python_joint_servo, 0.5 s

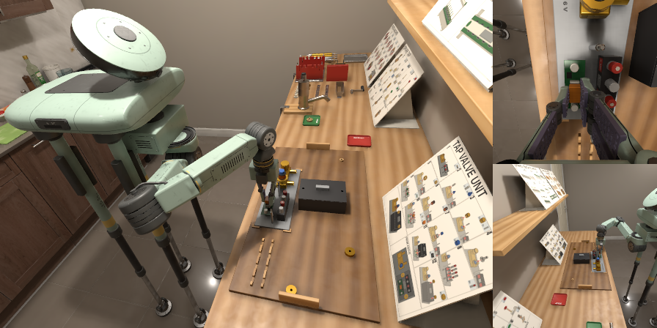R joints 81 106 -69 134 -64 93 -32, 537 -49 72, 1 0 -100, 100 -1 1, 15. Torso joints 609. Base. Camera 723 -694 727, -28 75 -60, 96 26 -12
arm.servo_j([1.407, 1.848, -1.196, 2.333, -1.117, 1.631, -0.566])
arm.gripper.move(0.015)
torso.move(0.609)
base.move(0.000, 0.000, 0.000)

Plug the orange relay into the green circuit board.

arm.servo_j([1.407, 1.850, -1.191, 2.330, -1.111, 1.636, -0.568])
arm.gripper.move(0.009)
